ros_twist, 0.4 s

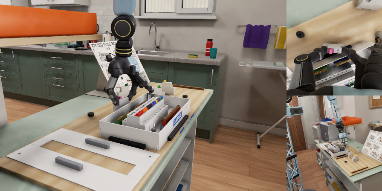R 602 -320 78, 3 -19 -98, -80 -59 9, 43, tips 0 -34 175, 30 121 160, 0 33 178, -30 124 157. Camera 584 564 352, -7 -96 -29, -100 7 2

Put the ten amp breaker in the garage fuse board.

twist: {linear: {x: 0.000, y: 0.000, z: 0.000}, angular: {x: 0.00, y: 0.00, z: 0.00}}
gripper: {position: 0.023}
thumb: {thumb_x: 0.000, thumb_y: 0.067, thumb_z: -0.029}
index: {index_x: 0.000, index_y: -0.033, index_z: 0.027}
middle: {middle_x: 0.000, middle_y: -0.110, middle_z: -0.048}
ring: {ring_x: 0.000, ring_y: -0.027, ring_z: 0.019}
